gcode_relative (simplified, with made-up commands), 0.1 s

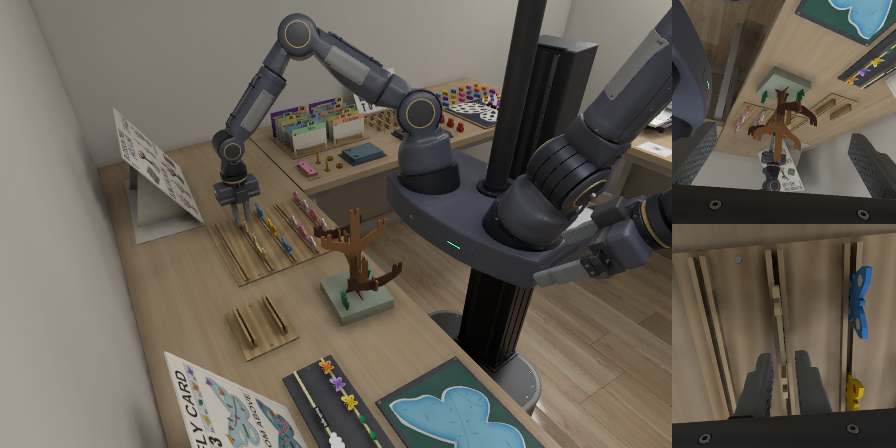R 479 -434 49, 0 0 -100, -100 9 0, 18. L 282 327 314, 18 -66 -73, 97 26 0, 110. Base. Camera 816 547 731, -45 -68 -58, -82 57 -4

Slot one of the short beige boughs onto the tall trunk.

T1 G91 G1 X0.3 Y-0.6 Z-6.6
